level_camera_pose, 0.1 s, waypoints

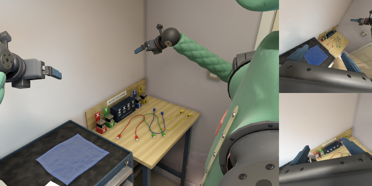R 27 373 1203, -57 51 65, 79 12 60, 110. L -310 279 637, 8 57 82, 99 -11 -2, 110. Base. Camera 887, -1 47 88, 100 1 0
R507593551443551565579512560110 L422570409508557582599489498110 B500500500

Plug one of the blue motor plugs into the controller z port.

R506598550443550565580514559110 L422570409508556582599489498110
